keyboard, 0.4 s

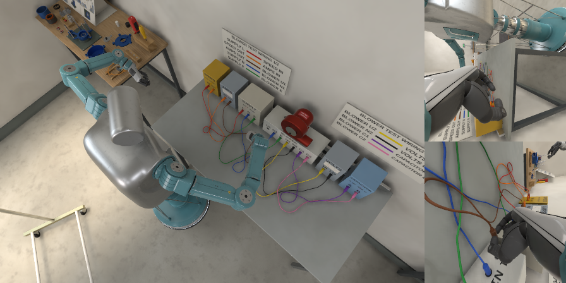R 126 1295 596, 51 80 31, -73 22 65, 1, tips 16 38 106, 18 61 108, 7 45 62. L -519 1218 986, 59 77 24, -37 0 93, 13, tips 17 -27 107, 17 -67 108, 6 -44 74. Base. Camera 1358, -10 91 41, 99 11 0

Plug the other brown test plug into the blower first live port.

R> d26 f13 w31 q1 x1
